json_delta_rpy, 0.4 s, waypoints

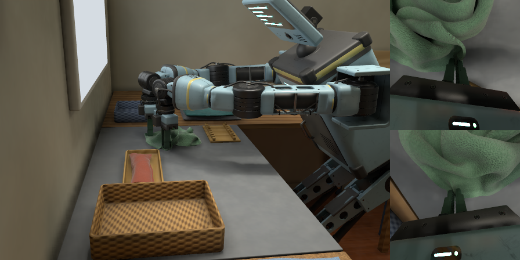R 704 -133 16, 1 0 -100, -8 100 0, 6. L 652 11 16, 0 1 -100, -36 93 1, 7. Base. Camera 725 1231 472, -14 -94 -31, -99 14 2

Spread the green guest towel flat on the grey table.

{"right": {"position": {"x": -0.4, "y": -0.1, "z": 6.1}, "rotation": {"roll": 0.2, "pitch": 0.3, "yaw": 0.0}, "grip": 0.05}, "left": {"position": {"x": 0.7, "y": 0.4, "z": 5.5}, "rotation": {"roll": -0.1, "pitch": 0.2, "yaw": 0.0}, "grip": 0.05}, "base": {"forward": 0.0, "left": -0.6, "turn_left": 0.0}}
